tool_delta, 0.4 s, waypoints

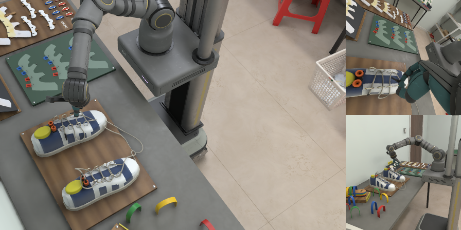R -212 1142 743, -11 96 -24, 11 25 96, 0, tips 14 31 90, 16 45 92, 5 37 55. Base. Camera 2103, 8 83 55, 100 -9 0

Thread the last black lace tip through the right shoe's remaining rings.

R502507518517499580500t500503499i500497499m500500500
